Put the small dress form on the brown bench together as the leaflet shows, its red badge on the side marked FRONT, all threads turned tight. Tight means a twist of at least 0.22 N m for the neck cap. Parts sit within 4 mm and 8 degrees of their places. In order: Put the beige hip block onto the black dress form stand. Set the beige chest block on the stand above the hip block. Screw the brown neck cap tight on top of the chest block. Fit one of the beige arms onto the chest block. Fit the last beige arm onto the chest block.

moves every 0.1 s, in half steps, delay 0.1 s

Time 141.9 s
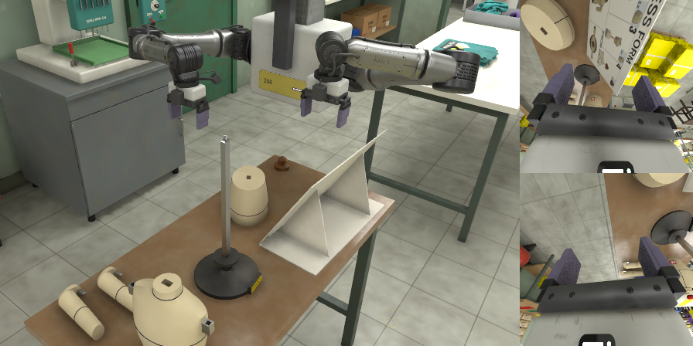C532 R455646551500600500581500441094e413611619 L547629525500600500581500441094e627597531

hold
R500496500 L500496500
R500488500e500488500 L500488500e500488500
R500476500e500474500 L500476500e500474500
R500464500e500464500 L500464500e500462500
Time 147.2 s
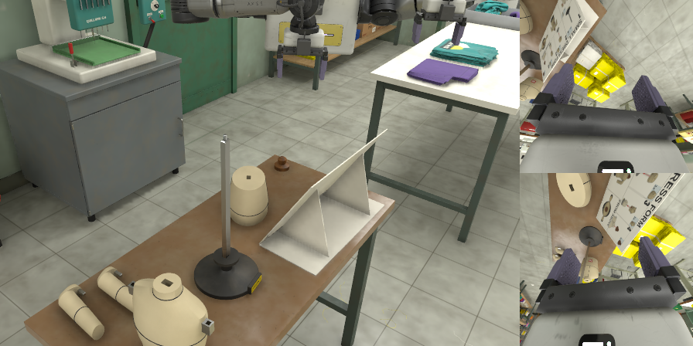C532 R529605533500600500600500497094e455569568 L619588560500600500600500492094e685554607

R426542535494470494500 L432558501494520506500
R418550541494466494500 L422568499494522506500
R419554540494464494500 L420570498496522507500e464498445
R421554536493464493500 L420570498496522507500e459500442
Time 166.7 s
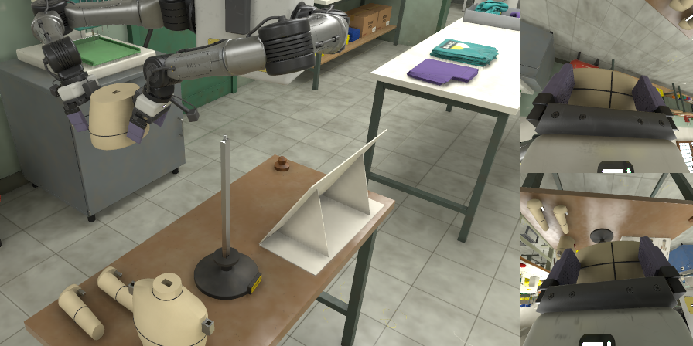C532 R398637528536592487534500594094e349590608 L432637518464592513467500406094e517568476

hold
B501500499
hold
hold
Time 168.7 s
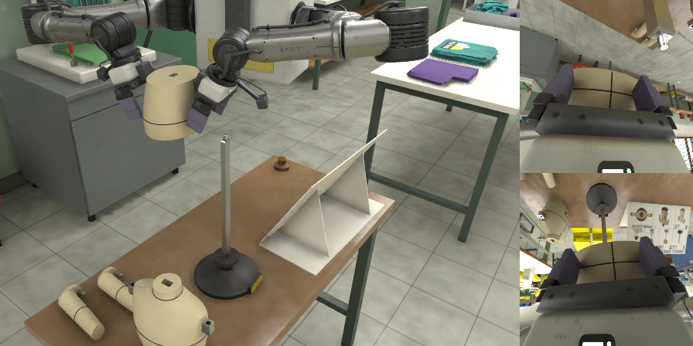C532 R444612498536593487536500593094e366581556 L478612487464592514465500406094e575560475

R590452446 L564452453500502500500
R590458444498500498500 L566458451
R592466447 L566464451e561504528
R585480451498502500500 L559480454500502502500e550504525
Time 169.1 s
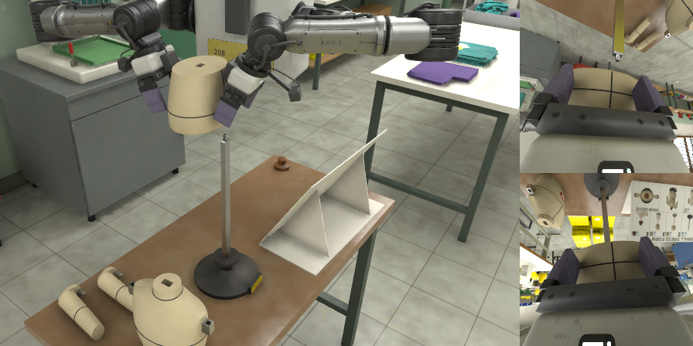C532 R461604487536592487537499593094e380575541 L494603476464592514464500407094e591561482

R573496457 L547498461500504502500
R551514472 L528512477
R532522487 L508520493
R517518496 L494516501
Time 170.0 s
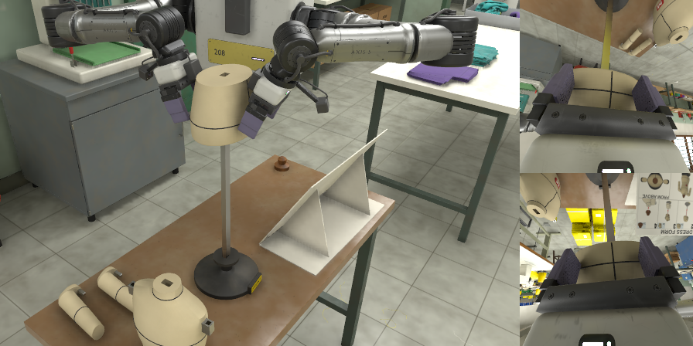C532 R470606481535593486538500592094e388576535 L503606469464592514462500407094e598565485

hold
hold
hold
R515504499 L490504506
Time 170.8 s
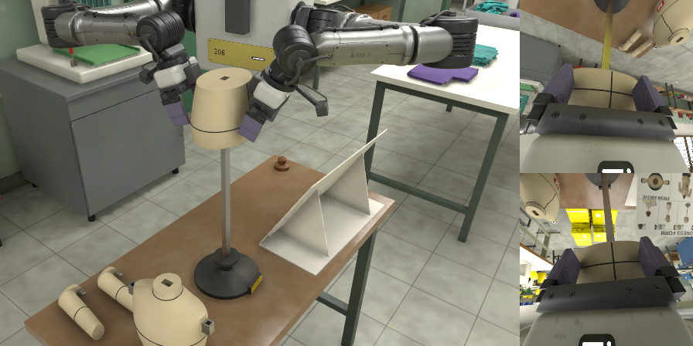C532 R470609481536592486538500592094e388577535 L503609469464592514463500407094e598565484

R513526499 L489526506
R513528499 L489526506
R513526499 L489524506
R513516499 L490516506
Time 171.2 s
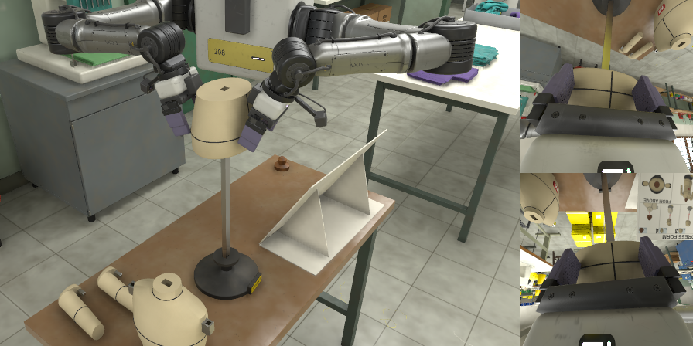C532 R470615481536592486538500592094e387581535 L503615469464592514463500407094e598568484

hold
hold
R513500499
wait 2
R513530499 L489530506
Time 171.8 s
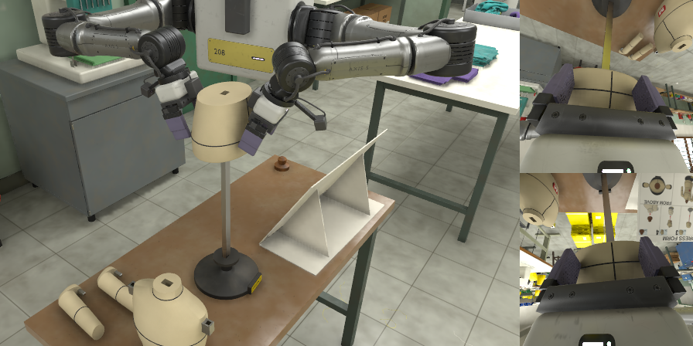C532 R470616481536592486538500593094e387581535 L503616470464592514463500407094e598569484

R513564497 L489564504e488516491
R515588499e507548497 L490588506
R515594499e509548498 L490594506
R513598499e511550498 L489598506
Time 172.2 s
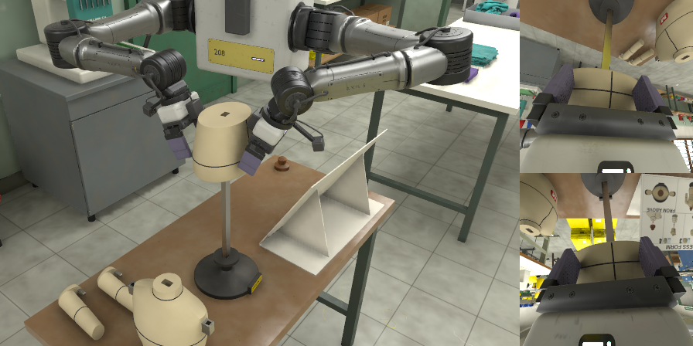C532 R470633481536592486538500593094e387590535 L503633469464592514463500407094e597574482

R513600499 L489600506
R513600499 L490598506
R513598499 L490598506
R513598499 L489598506
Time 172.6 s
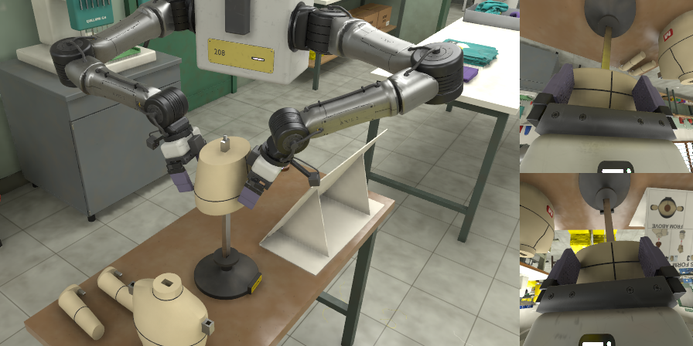C532 R470655481536592486538500593094e389603537 L503655469464592514463500407094e594583480

R513600499e522552501 L489600506
R513600499 L489598506
R513598497 L489598506e460542485
R513598497 L489598506
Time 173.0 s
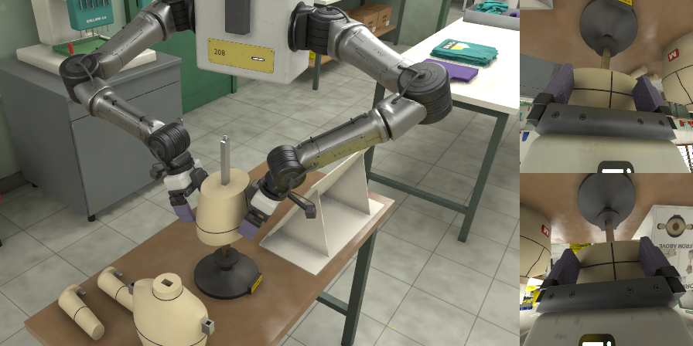C532 R470674481536592486538499593094e391611538 L503674469464592514463500407094e590591479

R513592497 L489592506
R513572499 L489572506
R513550499 L489550506
R513534497e519514498 L489534506
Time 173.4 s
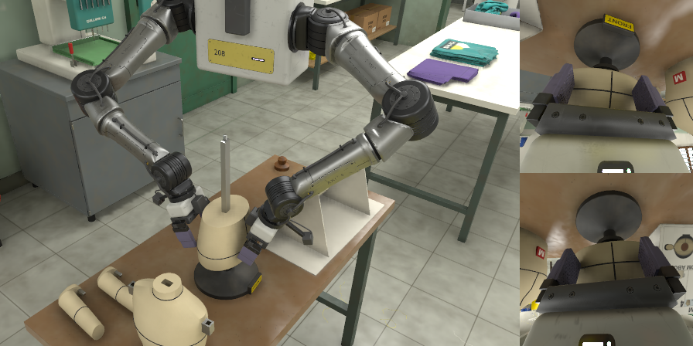C532 R470693481536592486538500593094e397624540 L503693470464592514463500407094e583602477

R513524497 L489522506
R513512497 L489512506
L487504505
L487500505502502500500
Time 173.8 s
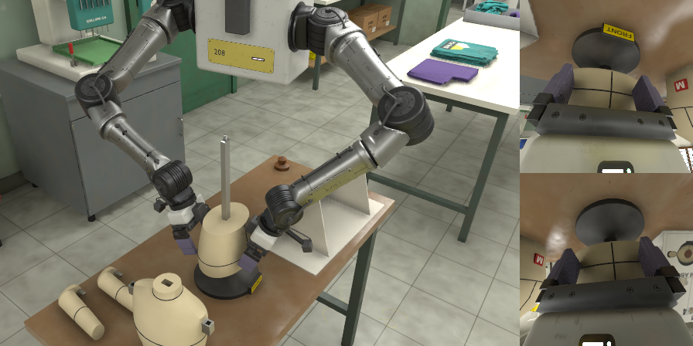C532 R470697481536592486538500593094e398625540 L503697470464592514463500407094e582604477

hold
hold
R490492506 L507492497
R472482514 L527482490
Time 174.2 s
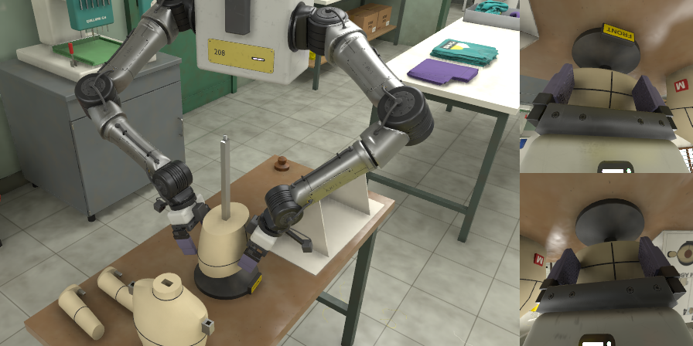C532 R470696482536592485537500593094e397625541 L504696469464592515463500407094e583603478

R462464514 L536464485
R471446512 L531444488e539464511
R475436509 L525436487e537458510
R475436509 L525438489e534464512
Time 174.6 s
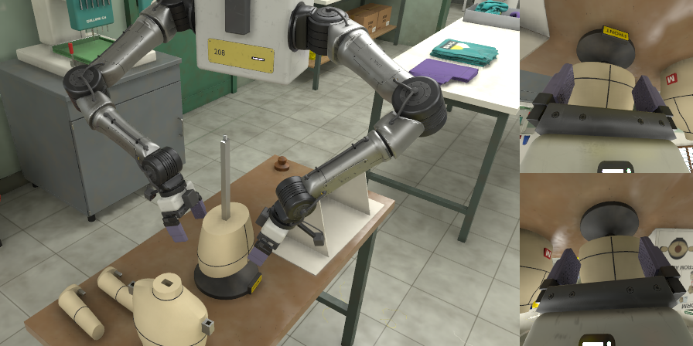C532 R463686484536592485537500593094e388618543 L511686466464592515462500407094e591597480

R477444509 L522444493
R482452508 L518452494
R491470504 L511470496
R496490501
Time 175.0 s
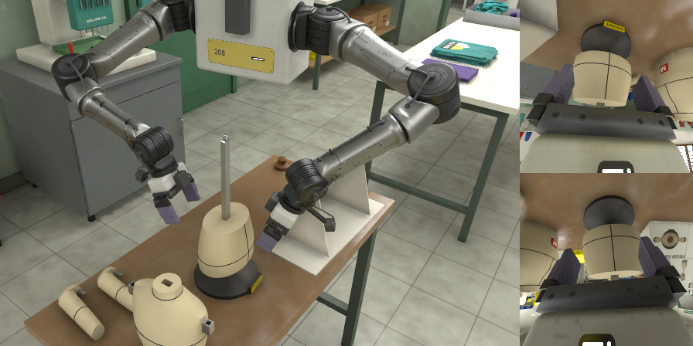C532 R459675486536592485537500593094e383613545 L515676465464592515462500407094e597592483

hold
hold
L479492475500490500484
L458484448500482498500
L440476427498476498500e443490469
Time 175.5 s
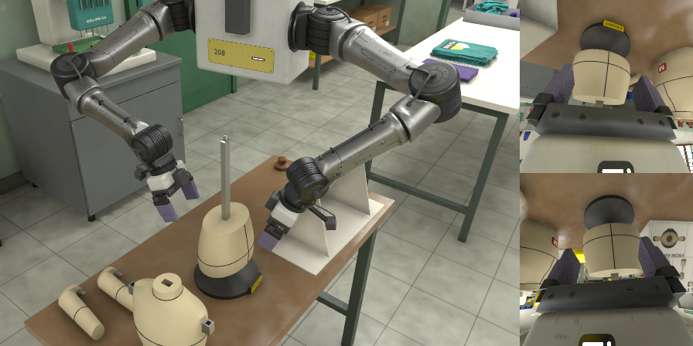C532 R459676486536592486537500593094e383613545 L512674462463592513467500406094e593592480

L431474421498470498500e434488467
L428472419498468498500e425490467
L427474420500468498500e423494471
L423474422500468498500e418496474
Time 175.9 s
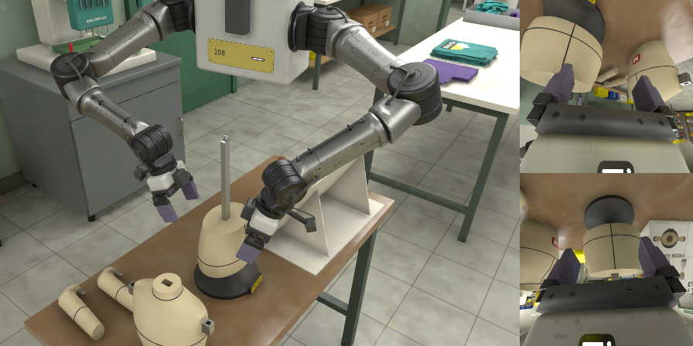C532 R459676486536592485537500593094e383613545 L497669445463593505488501401094e578590473

L422478425498468498500e413498477
L421478429498468498500e412494483
L419478429498466498500e405494487
L415480430498466498500e393504491
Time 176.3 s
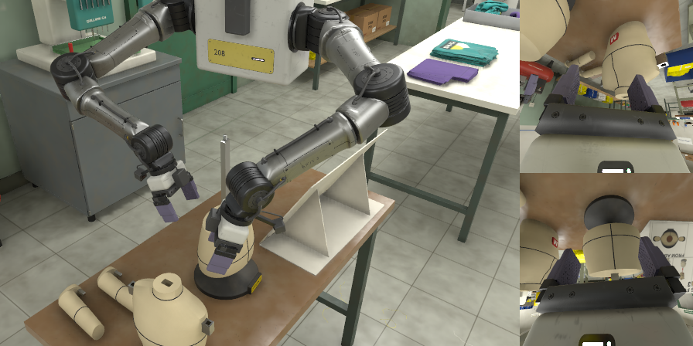C532 R459675486536592485537500593094e383613545 L480664428464593497512501401078e558589469

L416482436498468498500e394504499
L426486447498470498500
L442490458498476500500
L466496476500486500500
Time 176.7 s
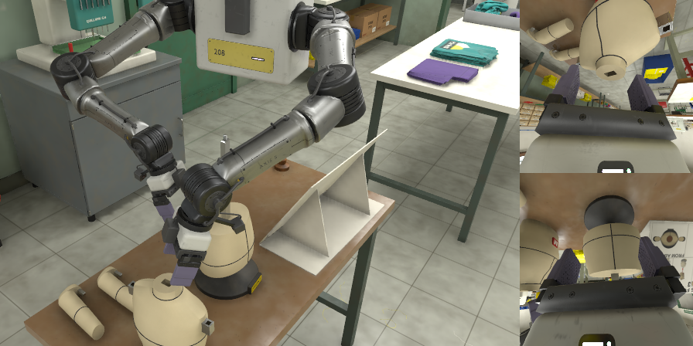C532 R459676486536592485537500593094e383613545 L463660415468594488535500406078e536591470

L490500492
hold
L502500498498500500500
hold
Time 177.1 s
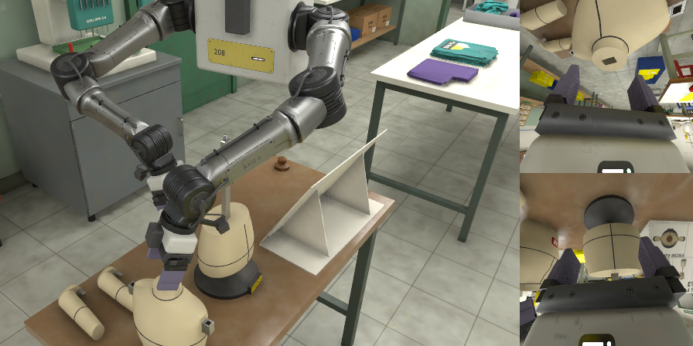C532 R459676486536592485537500593094e383613545 L460659413468594487539501408078e534591470

L500500500
hold
hold
L500520500
L500542500
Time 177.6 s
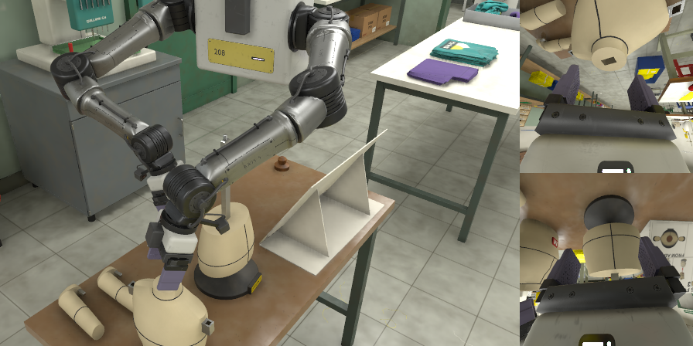C532 R459676486536592485537500593094e383613545 L460660413468594487539500408078e533592470

L502554502
L502552502
L500532500
hold
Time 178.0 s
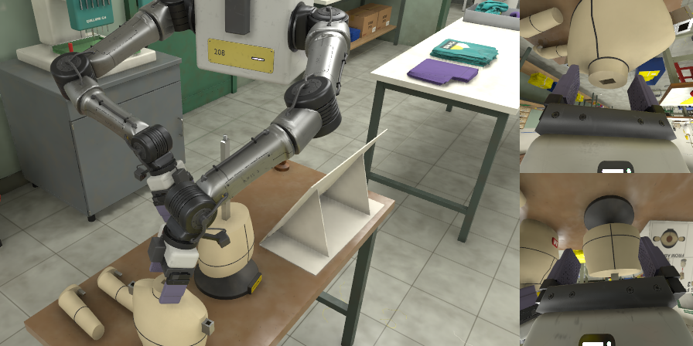C532 R459676486536592485537500593094e383613545 L460671414468594487539500408078e531599472

hold
L500500500500500500467
hold
hold
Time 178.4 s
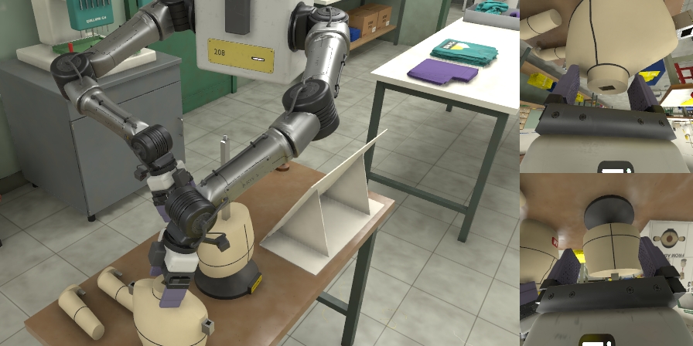C532 R459676486536592485537500593094e383613545 L460671413468594487539500408078e531599472

hold
hold
hold
hold
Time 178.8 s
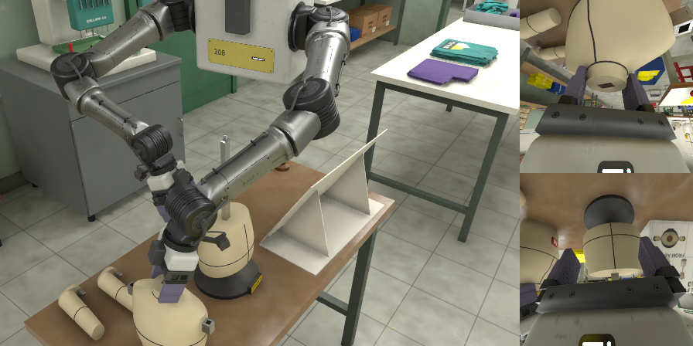C532 R459675486536592485537500593094e383613545 L460670413469594486539499408056e531598472

hold
hold
L501500504
L501490504
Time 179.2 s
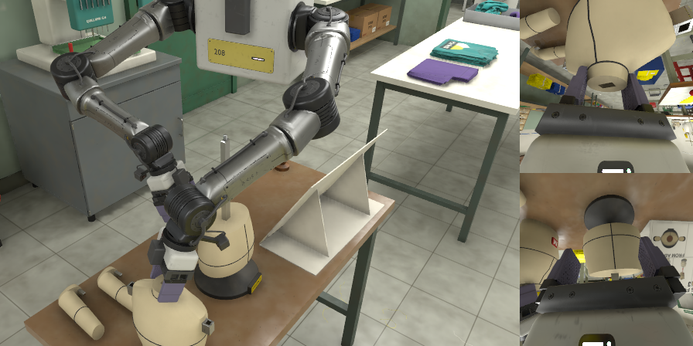C532 R459676486536592485537500593094e383613545 L460670413469594485539498408056e531598471

L499476504e503480495
L498462498
L499454496
L500456498
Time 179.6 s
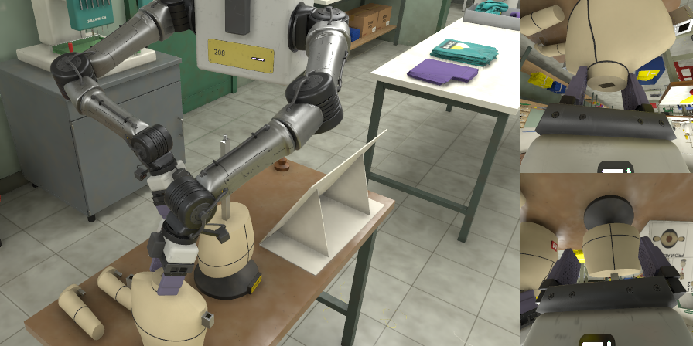C532 R459675486536592485537500593094e383613545 L460663414469594487539500408056e533594470

L500470498
L500488500
hold
hold
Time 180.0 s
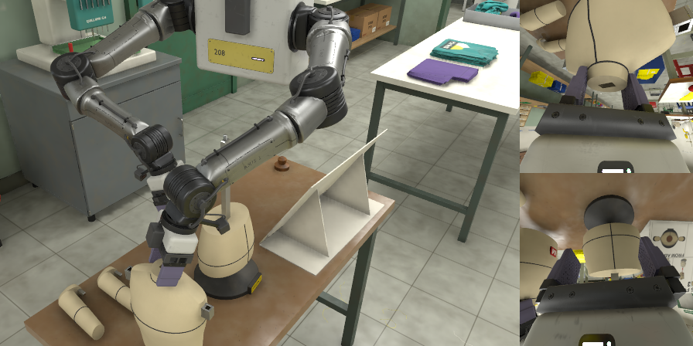C532 R459676486536592485537500593094e383613545 L460660414468594487539500408056e534591470

hold
R500498500e500492498 L500494498
R500488500e500482498 L500486498e500484500
R498474498e500472498 L500472500e500472500
R498462498e500462500 L500460500e500462500
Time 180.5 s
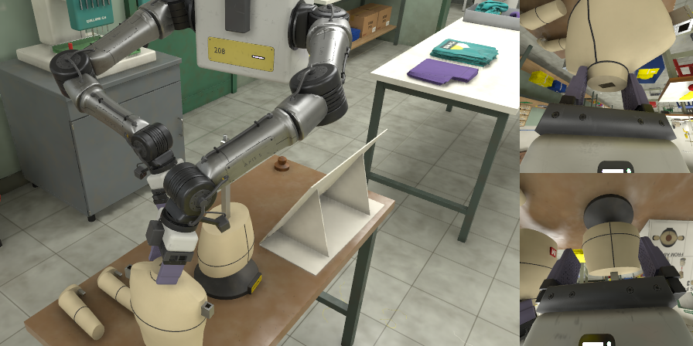C532 R459674486536592485537500593094e383611545 L460658414468594487539500408056e534590470

R500452498e500454500 L500450498e502452500
R500444500e498450500 L500442498e502448498
R500448500e498454500 L500446500e502452498
R500456498e500458500 L500456500e500458500
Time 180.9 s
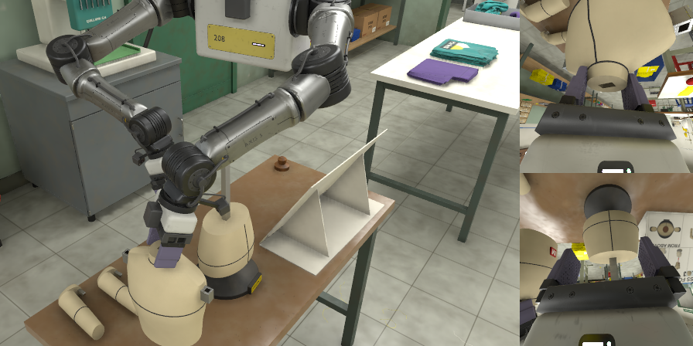C532 R459663486536592485537500593094e382602545 L460646413468594487539500408056e534580470

R500458500e500458500 L500458500e500458500
R500458500e500458500 L500456500e500456500
R500460500e500458500 L498456500e500456500
R500462500e500460500 L500458500e500460500
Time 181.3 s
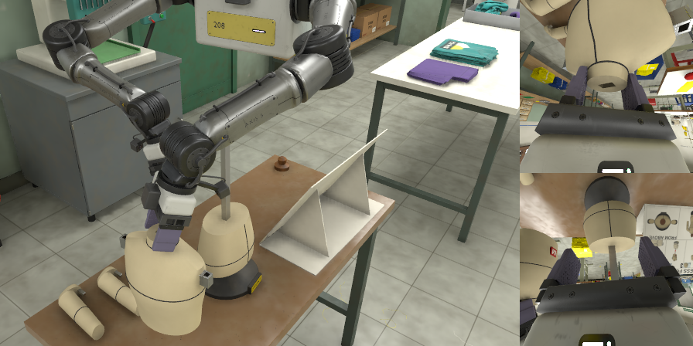C532 R459653486536592485537500593094e382592545 L460637414468594487539500408056e534571470

R500460500e500460500 L500458500e500460500
R500460498e500460500 L500458500e500458500
R500460498e500460500 L500458498e500458500
R500462500e500460500 L500460498e500460500
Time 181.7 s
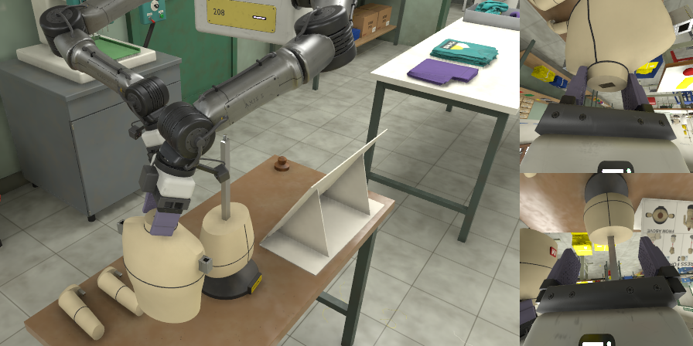C532 R459644486536592485537500593094e382581545 L460627414468594487539500408056e534560470

R500468500e502464500 L500466500e498464500
R498480500e502476500 L500480502e498474502
R500494500 L500492500
R500500500
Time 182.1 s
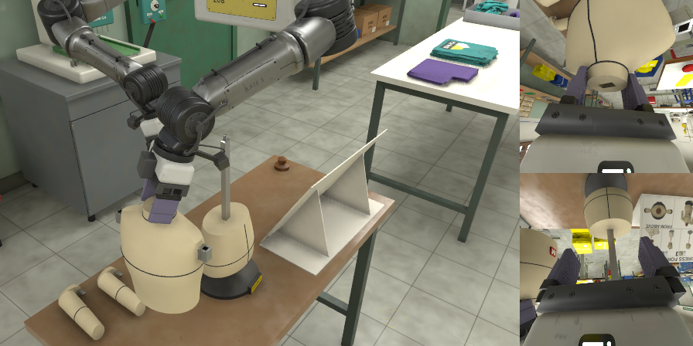C532 R459639486536592485537500593094e382576545 L460623414468594487539500408056e534554470

hold
hold
hold
L522474501500510500500
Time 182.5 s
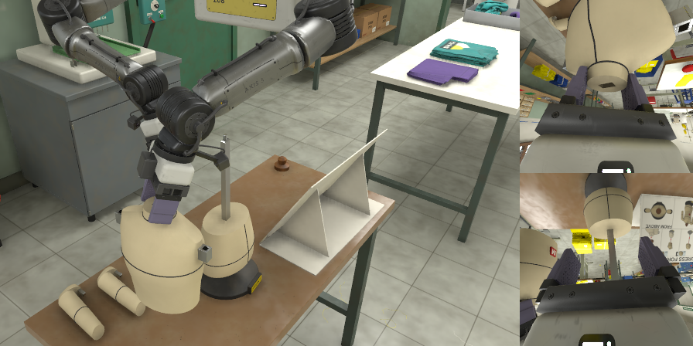C532 R459639486536592485537500593094e382576545 L460623414468594487539500408056e534554470

L547448500500522500500
L567428501498532500500
L573422504498536500500
L570418509498538500500e578454501
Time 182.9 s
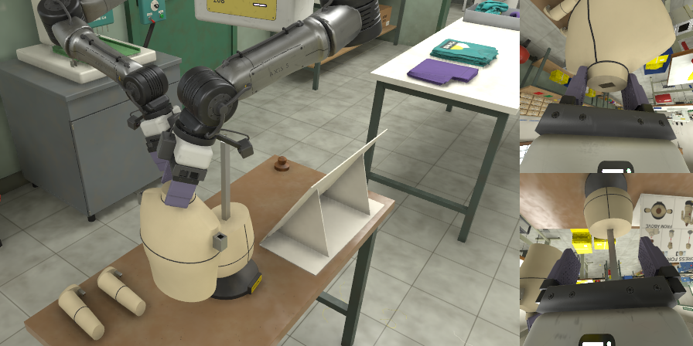C532 R459639486536592485537500593094e382576545 L471612414467594492522499402056e544549469

L564416514498538500500
L559416521500540502500
L553418528500540500500
L543416536500538500500
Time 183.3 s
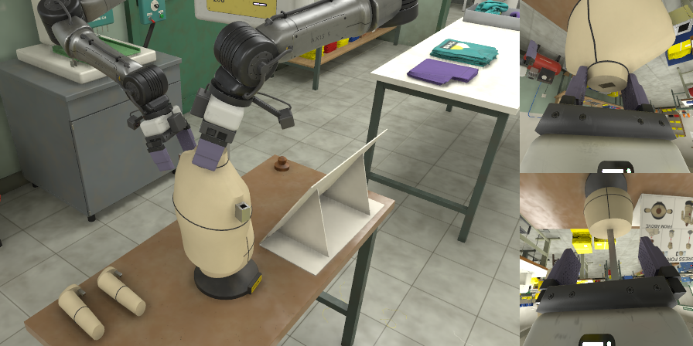C532 R459639486536592485537500593094e383576545 L486593419466594502489499401056e563539470

L534416542498538502500e546460512
L521418552498538502500e538460513
L510418564500538500500e530464513
L500420574500540500500e522466511
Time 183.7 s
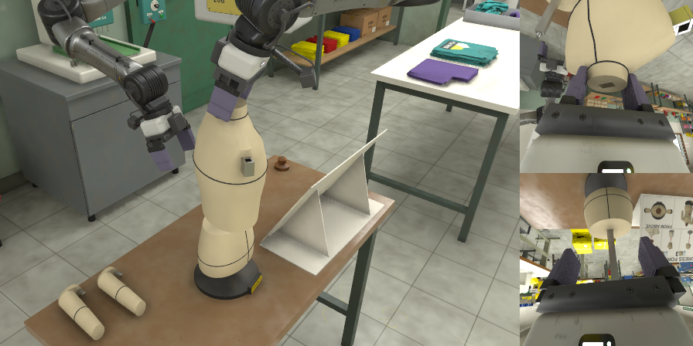C532 R459639486536592485537500593094e383576545 L490575430468594511462498408056e572531473

L495428577500540500500e516470510
L491438580500538500500e510472508
L490448582500538500500e508476508
L490458584500540500500e505484505
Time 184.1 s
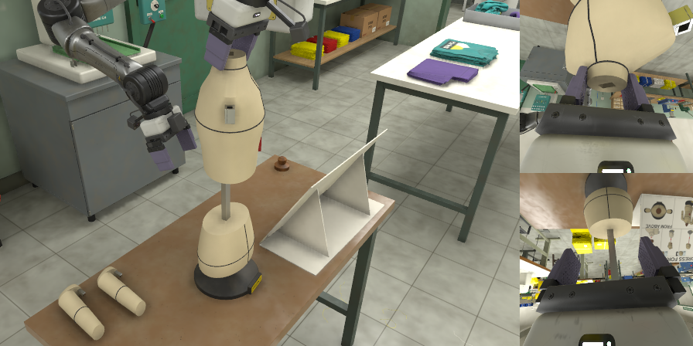C532 R459639486536592485537500593094e383576545 L489563445472594518440498420056e574527474

L491470586502540500500e503486505
L489482586502538500500e500490502
L490492584500538500500e498492502
L489498579500536500500
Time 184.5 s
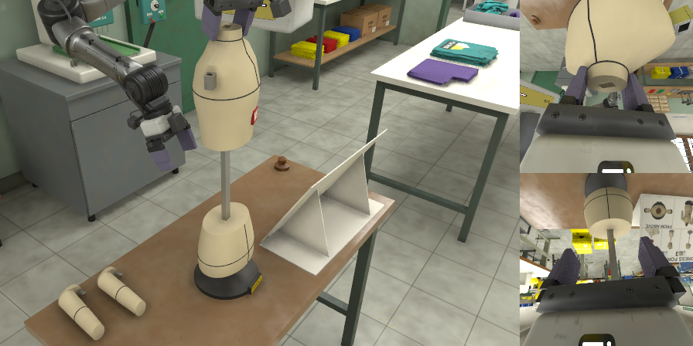C532 R459639486536592485537500593094e383576545 L487558466479594527417498444056e575523475

L491504570500530500500
L494514546500520500500
L497522522500510500500
L501516506
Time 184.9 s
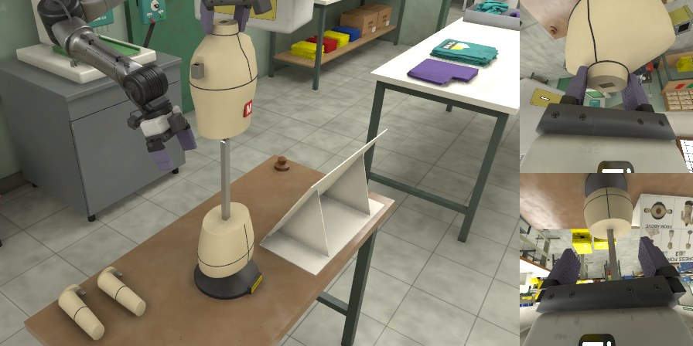C532 R459639486536592485537500593094e382576545 L485561477484594530409498458056e573524474

hold
hold
L498498500
hold
hold
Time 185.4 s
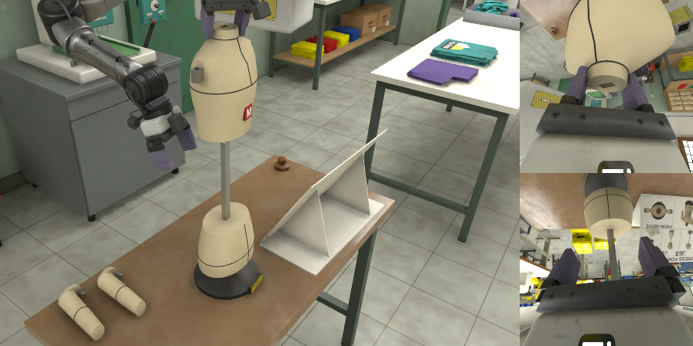C532 R459639486536592485537500593094e382576545 L485562477484594530409498458056e573525474

hold
L502502498
L502508500500502500500
L502516500
L502520500
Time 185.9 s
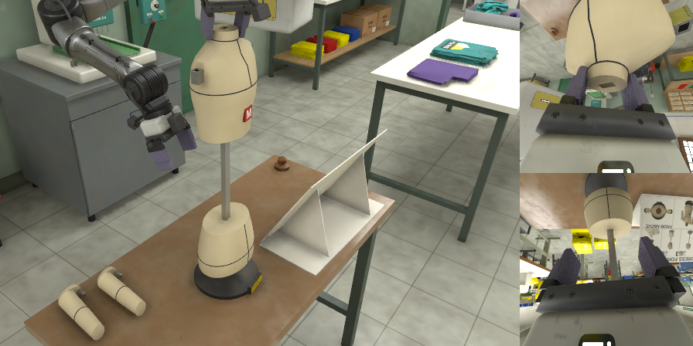C532 R459639486536592485537500593094e382576545 L486563477484594530409498458056e574525474

L502522500
L500524498e502506498
L500524498e498502500
L500522500
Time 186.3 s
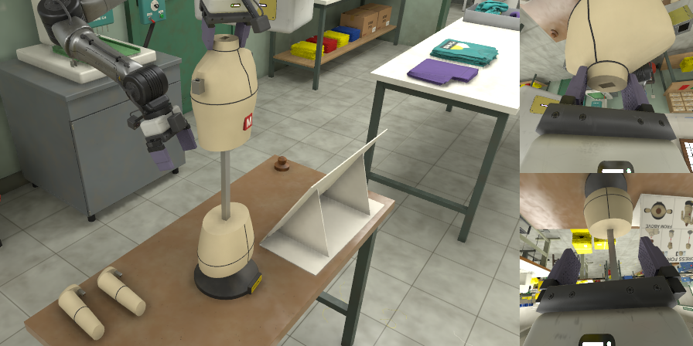C532 R459639486536592485537500593094e383576545 L486569477484594530409498458056e574528474

L500514500
hold
hold
L500498500
